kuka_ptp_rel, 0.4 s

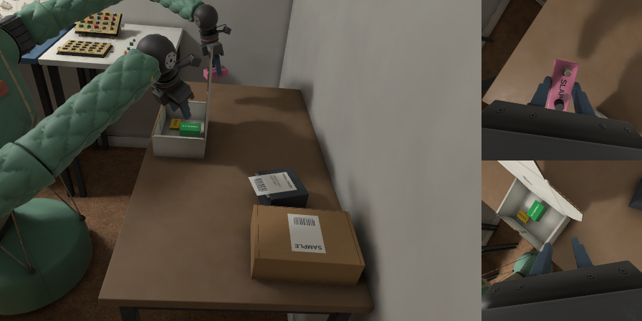R joints 94 57 -73 112 102 -81 9, 735 -217 210, 20 40 -89, 75 -65 -12, 37. L joints 114 49 -108 102 93 -80 77, 824 275 122, 22 4 -97, 42 -90 6, 40. Torso joints 458. Base. Camera 830 -1079 704, 8 79 -60, 100 -3 9

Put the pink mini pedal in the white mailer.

R: PTP_REL {A1 -6.07, A2 -4.05, A3 5.63, A4 -14.93, A5 13.90, A6 -2.70, A7 -45.14}
L: PTP_REL {A1 1.28, A2 1.16, A3 1.12, A4 10.05, A5 2.33, A6 -0.25, A7 -11.58}
L: GRIP(33.2)
SET_torso({t1 -1.1})
